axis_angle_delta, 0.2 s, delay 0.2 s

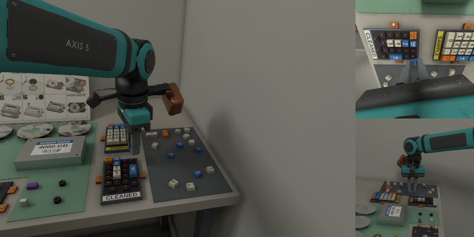R 583 167 53, 1 0 -100, 43 90 0, 16. Camera 255 -191 379, 74 51 -45, 60 -80 7

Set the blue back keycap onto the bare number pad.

position: -0.7 0.0 -1.9; rotation: 0.00 0.00 -1.00 14.0; gripper: 0.0
